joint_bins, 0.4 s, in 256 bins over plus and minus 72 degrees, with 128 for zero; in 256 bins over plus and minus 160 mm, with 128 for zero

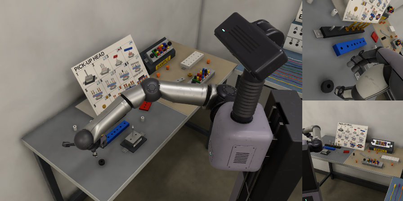R joints 103 2 52 56 104 100 -32, 559 -71 933, 0 0 -100, -21 -98 0, 40, tips 13 13 105, 20 65 105, 5 66 106, -9 34 55. Torso joints 785. Base. Camera 298 644 1833, 5 -76 -65, -100 -6 0

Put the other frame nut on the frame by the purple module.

125 127 127 126 127 126 129 128 128 128 128 128 128 128 128 128 128 128 128 128 128 128 128 128
